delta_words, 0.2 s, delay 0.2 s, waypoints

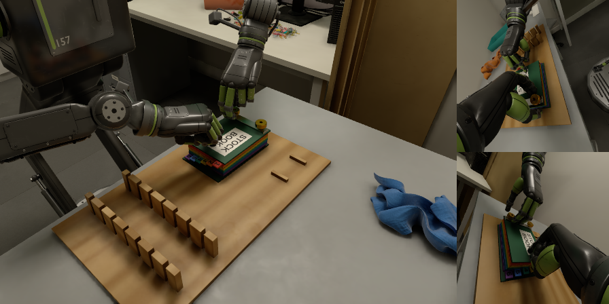R -42 453 576, 41 90 15, 85 -44 29, 0, tips 21 44 80, 17 50 125, 6 44 74, -10 40 67, -23 39 60. L 11 438 691, 1 100 0, 42 -1 91, 39, tips 15 -20 125, 23 -74 125, 6 -73 125, -10 -40 66, -21 -39 59. Base. Camera 1314, -1 64 77, 100 1 0

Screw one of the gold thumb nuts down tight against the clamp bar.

R left 3 down 8 near 3 tipleft 1t500500500i500497498m500500501r500500500l500500500 L left 1 ccw 30 open 1t500500500i500499500m500499500r500500500l500500500 B500500500
